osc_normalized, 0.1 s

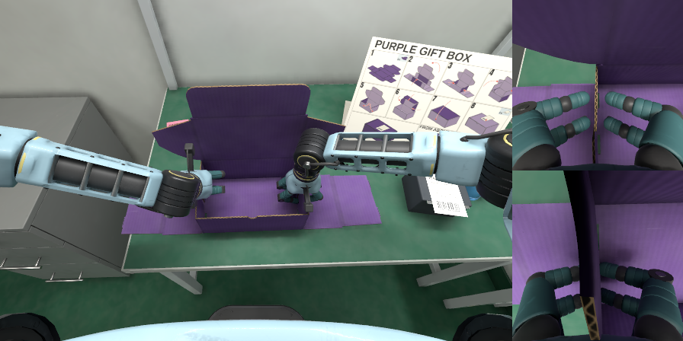R 436 -114 15, 1 0 -100, -3 100 0, 0, tips 19 -6 108, 19 8 108, -19 7 106, -19 -6 106. L 455 143 76, 59 1 -81, 2 -100 0, 16, tips 18 16 109, 19 -17 109, -19 -17 109, -19 16 108. Base. Head 0 57. Camera 121 1 641, 54 0 -84, 0 -100 0

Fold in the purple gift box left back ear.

[0.000, 0.000, 0.000, 0.000, 0.000, 0.000, 0.99, 0.000, 0.000, 0.000, 0.000, 0.000, 0.000, 0.000, 0.000, 0.000, 0.000, 0.000, 0.000, -0.069, -0.001, 0.097, -0.002, 0.000, 0.007, 0.70, 0.000, 0.000, 0.000, 0.000, 0.000, 0.000, 0.000, 0.000, 0.000, 0.000, 0.000, 0.000, 0.000, 0.000, 0.000, 0.000, 0.000]
